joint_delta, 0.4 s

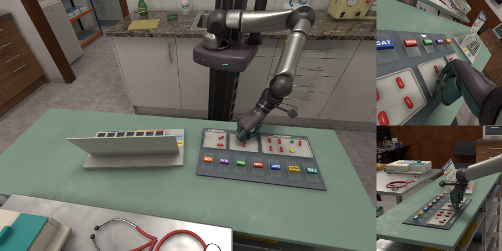R joints -101 85 -68 100 55 43 59, 417 306 812, 0 0 -100, 81 -58 0, 9, tips 17 29 107, 17 64 108, 6 43 74, -10 40 66, -21 39 59. Torso joints 706. Base. Camera 988 385 1414, -61 -38 -69, -50 87 -4

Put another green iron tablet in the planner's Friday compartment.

R502503504498502497502496t500505500i501495500m500500500r500500500l500500500 B500500500
